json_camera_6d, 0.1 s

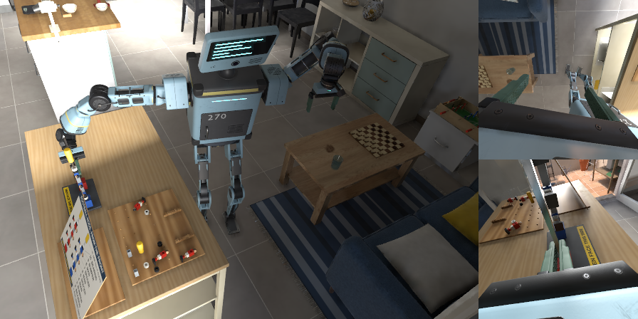R -787 64 1663, 39 89 -22, -88 29 -39, 6. L 364 -231 1523, -8 70 71, -97 12 -23, 110. Base. Camera 1403, 8 -70 -71
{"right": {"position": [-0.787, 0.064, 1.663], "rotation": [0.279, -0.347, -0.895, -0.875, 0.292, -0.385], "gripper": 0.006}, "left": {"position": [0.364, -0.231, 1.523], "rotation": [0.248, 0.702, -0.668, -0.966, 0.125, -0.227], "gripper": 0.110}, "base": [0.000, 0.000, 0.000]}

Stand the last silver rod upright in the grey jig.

{"right": {"position": [-0.788, 0.077, 1.674], "rotation": [0.277, -0.350, -0.895, -0.876, 0.292, -0.385], "gripper": 0.000}, "left": {"position": [0.364, -0.230, 1.523], "rotation": [0.248, 0.702, -0.667, -0.966, 0.125, -0.227], "gripper": 0.110}, "base": [0.000, 0.000, 0.000]}
